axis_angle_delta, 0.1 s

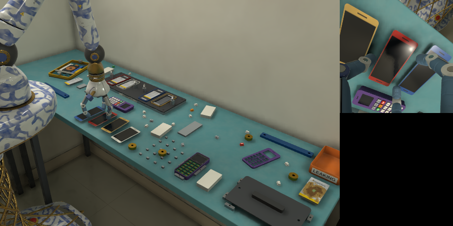R 351 -106 833, 0 1 -100, -1 100 1, 78, tips 0 -47 147, 40 23 146, -40 24 147. Base. Camera -365 -1036 1516, 67 53 -51, 63 -77 2

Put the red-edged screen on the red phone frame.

position: 0.0 -0.1 -0.4; rotation: -0.04 -0.19 -0.98 0.1; gripper: 7.8; thumb: 0.0 0.0 0.0; index: 0.0 0.0 0.0; middle: 0.0 0.0 0.0
base: 0.0 0.0 0.0
